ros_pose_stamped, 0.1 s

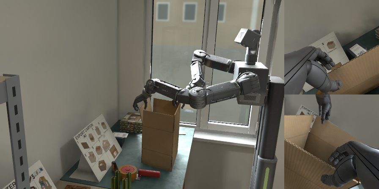R 472 67 1164, 10 24 -97, 100 -4 9, 34, tips 13 16 105, 17 62 106, 3 63 105, -10 63 102, -23 65 92. L 698 169 1163, -7 -25 -96, -100 -1 8, 34, tips 13 -16 104, 18 -63 105, 4 -63 105, -11 -62 102, -24 -65 92. Base. Camera 309 1803 1714, 22 -94 -26, -97 -24 2
right_pose: {position: {x: 0.4718, y: 0.0675, z: 1.1642}, orientation: {x: -0.712, y: -0.690, z: -0.118, w: 0.051}}
right_gripper: {position: 0.0339}
right_thumb: {thumb_x: 0.0129, thumb_y: 0.0160, thumb_z: 0.1046}
right_index: {index_x: 0.0173, index_y: 0.0621, index_z: 0.1056}
right_middle: {middle_x: 0.0030, middle_y: 0.0629, middle_z: 0.1050}
right_ring: {ring_x: -0.0103, ring_y: 0.0629, ring_z: 0.1018}
right_little: {little_x: -0.0231, little_y: 0.0646, little_z: 0.0915}
left_pose: {position: {x: 0.6984, y: 0.1694, z: 1.1633}, orientation: {x: 0.709, y: -0.692, z: 0.065, w: 0.117}}
left_gripper: {position: 0.0340}
left_thumb: {thumb_x: 0.0127, thumb_y: -0.0160, thumb_z: 0.1043}
left_index: {index_x: 0.0177, index_y: -0.0626, index_z: 0.1053}
left_middle: {middle_x: 0.0037, middle_y: -0.0626, middle_z: 0.1048}
left_ring: {ring_x: -0.0109, ring_y: -0.0624, ring_z: 0.1023}
left_little: {little_x: -0.0236, little_y: -0.0651, little_z: 0.0920}
base: {forward: 0.0000, left: 0.0000, turn_left: 0.000}

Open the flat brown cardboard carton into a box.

right_pose: {position: {x: 0.4712, y: 0.0669, z: 1.1577}, orientation: {x: -0.712, y: -0.690, z: -0.118, w: 0.051}}
right_gripper: {position: 0.0340}
right_thumb: {thumb_x: 0.0126, thumb_y: 0.0154, thumb_z: 0.1044}
right_index: {index_x: 0.0173, index_y: 0.0626, index_z: 0.1056}
right_middle: {middle_x: 0.0029, middle_y: 0.0625, middle_z: 0.1050}
right_ring: {ring_x: -0.0101, ring_y: 0.0627, ring_z: 0.1022}
right_little: {little_x: -0.0229, little_y: 0.0650, little_z: 0.0913}
left_pose: {position: {x: 0.6962, y: 0.1694, z: 1.1562}, orientation: {x: 0.709, y: -0.692, z: 0.065, w: 0.117}}
left_thumb: {thumb_x: 0.0126, thumb_y: -0.0160, thumb_z: 0.1043}
left_index: {index_x: 0.0178, index_y: -0.0633, index_z: 0.1053}
left_middle: {middle_x: 0.0037, middle_y: -0.0632, middle_z: 0.1053}
left_ring: {ring_x: -0.0108, ring_y: -0.0624, ring_z: 0.1023}
left_little: {little_x: -0.0235, little_y: -0.0646, little_z: 0.0920}
base: {forward: 0.0000, left: -0.0001, turn_left: 0.000}
